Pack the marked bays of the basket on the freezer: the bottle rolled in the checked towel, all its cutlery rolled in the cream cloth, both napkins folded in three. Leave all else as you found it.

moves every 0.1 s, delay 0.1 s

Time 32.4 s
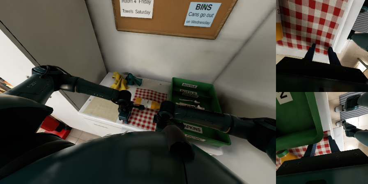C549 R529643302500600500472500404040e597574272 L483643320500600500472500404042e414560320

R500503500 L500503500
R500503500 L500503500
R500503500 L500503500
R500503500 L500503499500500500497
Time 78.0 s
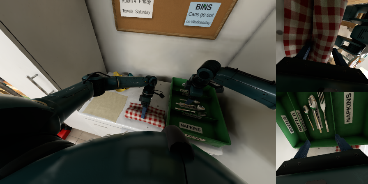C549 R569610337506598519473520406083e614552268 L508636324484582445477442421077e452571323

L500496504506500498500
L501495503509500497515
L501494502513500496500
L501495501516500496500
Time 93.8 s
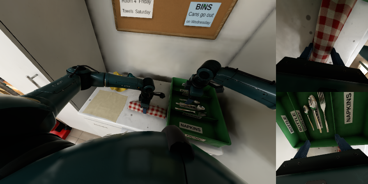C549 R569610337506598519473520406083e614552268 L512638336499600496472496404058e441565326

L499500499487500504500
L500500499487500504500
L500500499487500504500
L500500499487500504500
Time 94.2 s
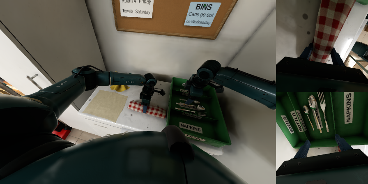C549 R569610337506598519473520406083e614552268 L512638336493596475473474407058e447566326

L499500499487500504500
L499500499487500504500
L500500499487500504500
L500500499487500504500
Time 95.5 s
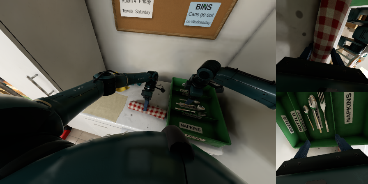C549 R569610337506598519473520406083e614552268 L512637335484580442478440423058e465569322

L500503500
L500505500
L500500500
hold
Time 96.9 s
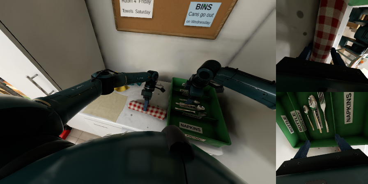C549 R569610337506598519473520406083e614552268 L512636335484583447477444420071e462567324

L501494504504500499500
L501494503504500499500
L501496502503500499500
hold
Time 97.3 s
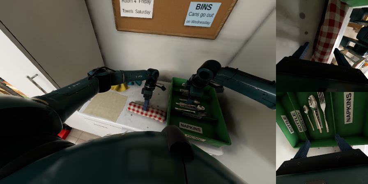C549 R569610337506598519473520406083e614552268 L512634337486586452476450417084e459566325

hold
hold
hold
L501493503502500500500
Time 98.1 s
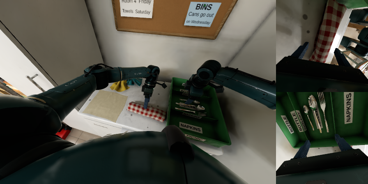C549 R569610337506598519473520406083e614552268 L513629339488589457475455414087e456562327

L500485504506500499500
L500487503507500498500
L498488503508500497500
L494489504509500497500
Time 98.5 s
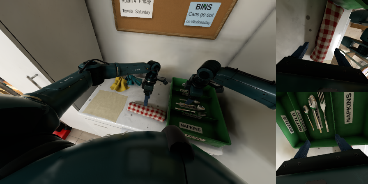C549 R569610337506598519473520406083e614552268 L513623341490593465474464410087e451559328

L489489506510500497503
L483489507511500497500
L477490508511500497500
L472490508511500497500
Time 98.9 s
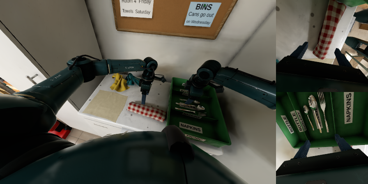C549 R569610337506598519473520406083e614552268 L508618343494598480472479406090e439555329

L469491509511499497500
L466491509511500497500
L467493508510500497500
L478496505506500498500
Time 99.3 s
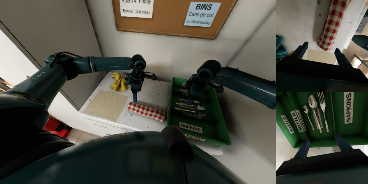C549 R569610337506598519473520406083e614552268 L494614347499600497472496404090e422551326

hold
L500500500
hold
B500500501
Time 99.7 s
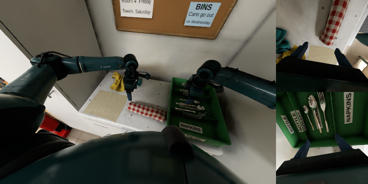C549 R569610337506598519473520406083e614552268 L491614348500600500472500404090e419551325

B500500510
B500500526
B500500544
B500500558
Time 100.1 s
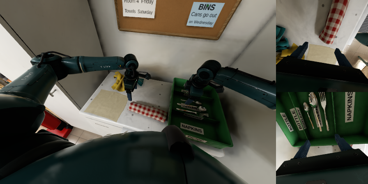C549 R569610337506598519473520406083e612552270 L491614348500600500472500404090e417551324

B500500565
B500500565
B500500558
B500500545
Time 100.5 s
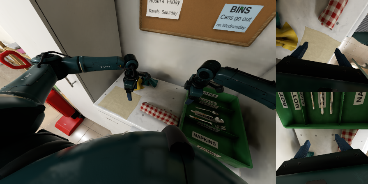C549 R569610337506598519473520406083e614552268 L491614348500600500472500404090e420551325

B500500528
hold
hold
hold
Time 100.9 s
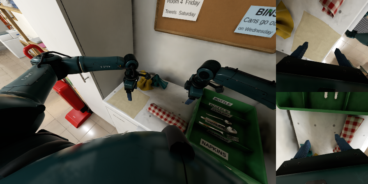C549 R569610337506598519473520406083e614552268 L491614348500600500472500404090e419551325

hold
hold
R488505495501504500503
R476510489502508500500
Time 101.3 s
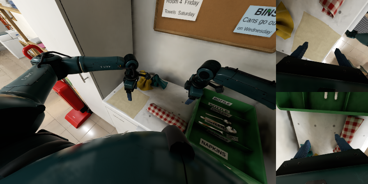C549 R569610337507598519472520406083e613552268 L491614348500600500472500404090e420551325

R471512486502509499500
R472512487502509499500
R475511488503510499500
R477512488503509500500
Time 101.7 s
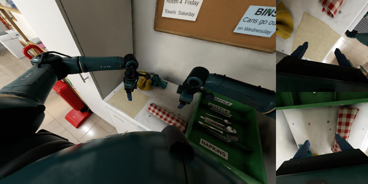C549 R557614331510597521461523411086e609556271 L491614348500600500472500404090e420551325

R479511488503508499500
R481511489503507499500
R482511489504505498500
R484511489505504497500
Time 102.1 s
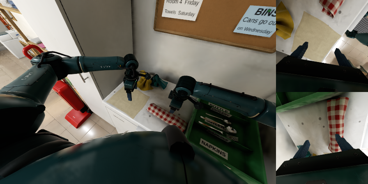C549 R549619326514596524451528417086e605561273 L491614348500600500472500404090e420551325

R485510490505503496500
R486510491505502496500
R487510491506502497500
R489511491506503497500
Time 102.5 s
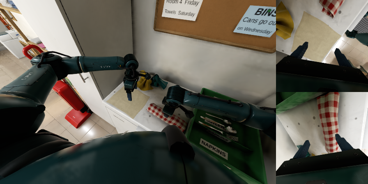C549 R542624321521593532449538422086e600565275 L491614348500600500472500404090e420551325

R490510492506503496500
R492509492505502496500
R495505495503501498500
hold
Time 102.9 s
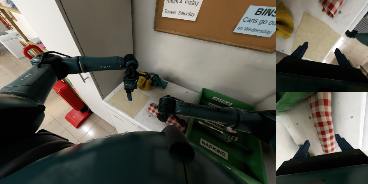C549 R539627318526589537449545427086e597569276 L491614348500600500472500404090e420551325

hold
R499506499e499499501
R497511498
R497513499500499500500
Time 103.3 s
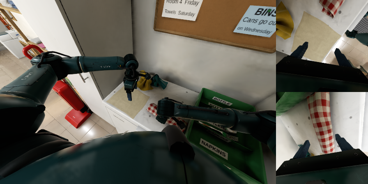C549 R538629318526589537449545427086e596569277 L491614348500600500472500404090e420551325

R498512499499499500497
R500512500
R501512502
R503512503
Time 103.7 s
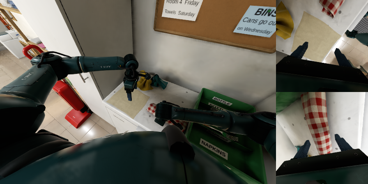C549 R538634318526589537449545426083e595571276 L491614348500600500472500404090e420551325

R503511504
R503507503
hold
hold
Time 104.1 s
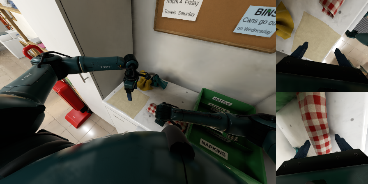C549 R539638319526589537449545426083e595572275 L491614348500600500472500404090e420551325

hold
R500501501500500500493
R501503501500500500485
R501504501
R501505500500499500488
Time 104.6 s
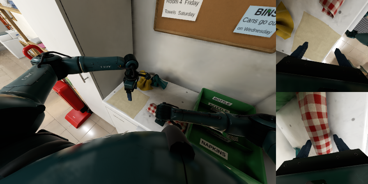C549 R539638320526589537449545426068e595573275 L491614348500600500472500404090e420551325

R500504501
R500505500
R500505499499500500490
R500505499499500500490
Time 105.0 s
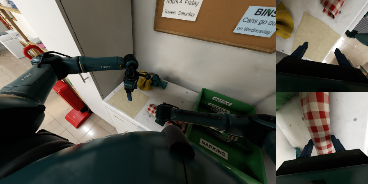C548 R539639321526589538450546427059e595573275 L491614348500600500472500404090e420551326

R500506499499500501490
R500506499499500501490
R500506499499500501490
hold
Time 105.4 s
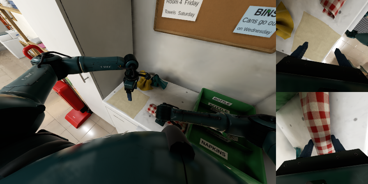C548 R539639321526589538450546427058e595573275 L491614348500600500472500404090e420551326

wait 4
R499503499497500501500
R499501498
R499497498497499502500
R499493498497499502500
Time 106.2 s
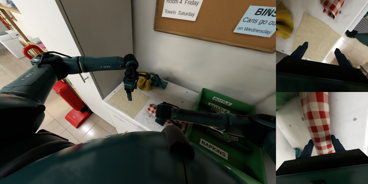C549 R539638319524590535449543425058e595572275 L491614348500600500472500404090e420551325

R499488500497500502500
R499484500497500502500
R500478500497500502500
R501473501496500502500
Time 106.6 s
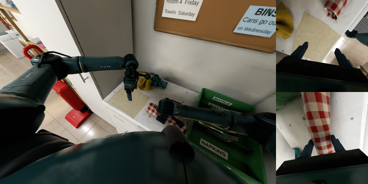C549 R539633319522592531448538423058e597570275 L491614348500600500472500404090e420551325

R502470502496500503500
R503470502495500503500e508483503
R504471503496500503500e507483503
R504473503496500503500e507484502
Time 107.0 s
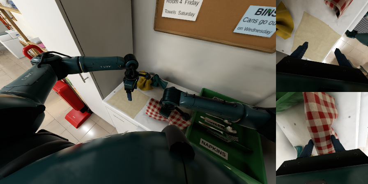C549 R540620321518595525447531421058e600563277 L491614348500600500472500404090e419551325

R507479504496500503500
R511484504496500502500
R519487505497500502500
R527488505498500502500
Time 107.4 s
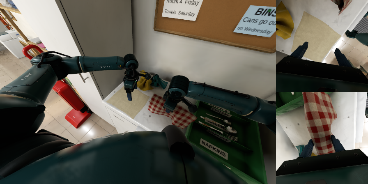C549 R545613322514597519446524419058e604559275 L491614348500600500472500404090e420551325

R536490505498500501500
R542491504498499501500
R546492504498499501500
R549492505498500501500
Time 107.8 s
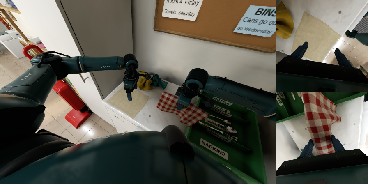C549 R562610325512598517446520418058e613555267 L491614348500600500472500404090e419551325

R550494505497500501500
R549495505497500502500
R546497505
R544498505499500500500
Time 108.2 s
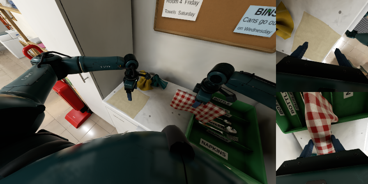C549 R584608327509599513446516417058e620552258 L491614348500600500472500404090e419551325

R543500506499499500500e509493487
R544500506e508493488
R545500506e507495488
R546500507500500500500
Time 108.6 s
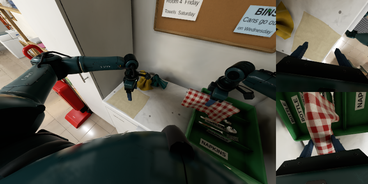C549 R600609330509599513447515417058e624550253 L491614348500600500472500404090e419551325

R545501507
R543502507
R539502506500500500500
R536502506
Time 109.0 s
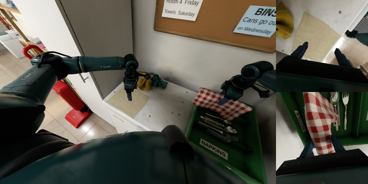C549 R619610333508599512447515417058e624550252 L491614348500600500472500404090e419551325

R531502506
R526503506500499500500
R521506505
R518509504
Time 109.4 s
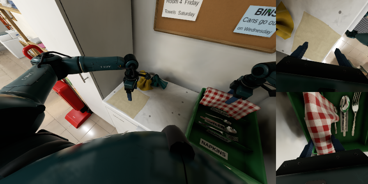C549 R631613336508599512447515416058e623551254 L491614348500600500472500404090e419551325

R515513504
R513513503
R507509502
hold
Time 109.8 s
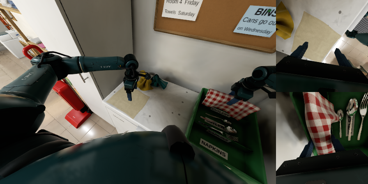C549 R636618337508599512447515416058e622553256 L491614348500600500472500404090e419551325

hold
hold
hold
R500498500499500500500
R499496500
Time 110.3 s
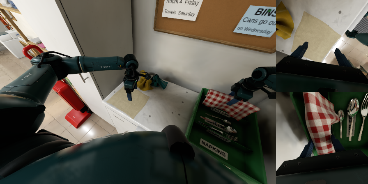C549 R636618337508599512447515416058e621553256 L491614348500600500472500404090e419551325

R496488499
R493479498501501500500
R489475499
R486479499e504489496
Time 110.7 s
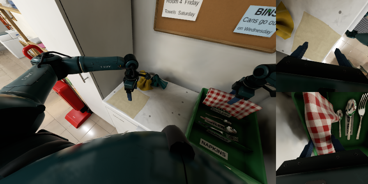C549 R633611337508599512447515417058e623551255 L491614348500600500472500404090e419551325

R482486501501500500500
R478494501
R470498503501500500500
R464499506501500500500
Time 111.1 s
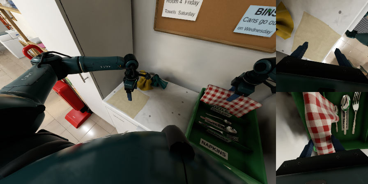C549 R624608337509599513447516417058e623549255 L491614348500600500472500404090e419551325

R456498509501500499500
R452498510501500499500
R449499511501500499500
R448499511502501500500e487501520
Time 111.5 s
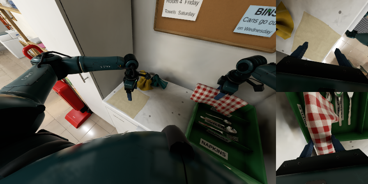C549 R607607340510598514447517417058e620550260 L491614348500600500472500404090e420551325

R448499512e484500523
R450498512501500500500e482501523
R454499511501500499500e481502522
R459500510502500499500e481503521
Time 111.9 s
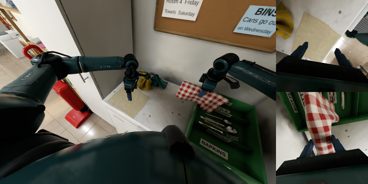C549 R586608345510598516446519418058e612551269 L491614348500600500472500404090e420551325

R463504511502500499500e481504519
R466510512502500499500e479506519
R468518513502500499500e478509517
R470523512502500499500e477512515
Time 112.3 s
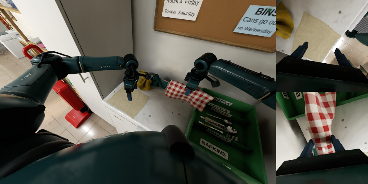C549 R571611350512598518446522418058e604553277 L491613348500600500472500404090e420551325

R474526508502500499500e480513511
R479525503
R485522496
R488519490
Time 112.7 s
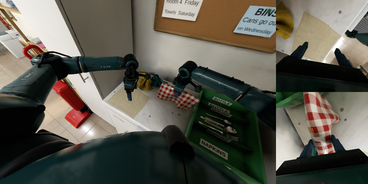C549 R560623352513597520447524419058e597559280 L491614348500600500472500404090e420551325

R489518485499500501500
R488517482498500502500
R487515482
R487513482498500501500
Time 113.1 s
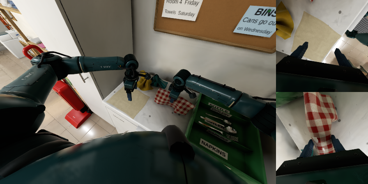C549 R555630345512598518446522419058e597564278 L491614348500600500472500404090e420551325

R486510481494500504500
R485507480490500507500
R485505479488500508500
R485505478488500508500
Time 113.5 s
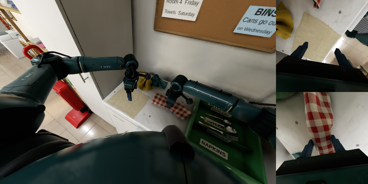C549 R550634338505600508445510417058e596567277 L491614348500600500472500404090e420551325

R486504480488500508500
R488503482488500508500e497503501
R490502485488500508500e496502502
R492501488488500508500
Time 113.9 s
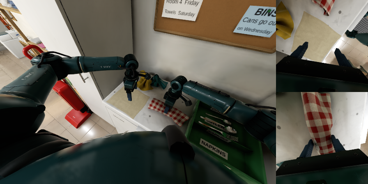C549 R544636330494599491445489417058e595569277 L491614348500600500472500404090e420551325

R492500489488500508500
R493500490488500508500
R494500491487500509500
R495500491487500509500
